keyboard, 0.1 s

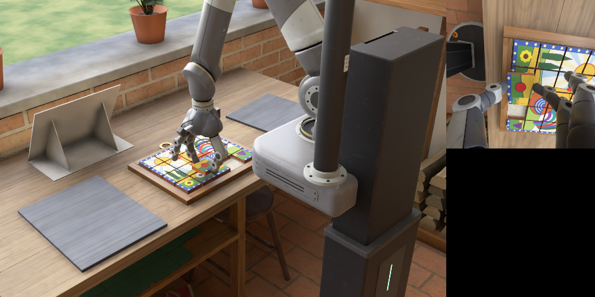R -68 831 1385, -1 100 0, -75 -1 66, 50, tips 0 -39 176, 30 94 176, 0 34 178, -30 94 176. Base. Camera 906, -1 49 87, 100 2 0

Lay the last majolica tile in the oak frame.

> d21 f3 w14 x15
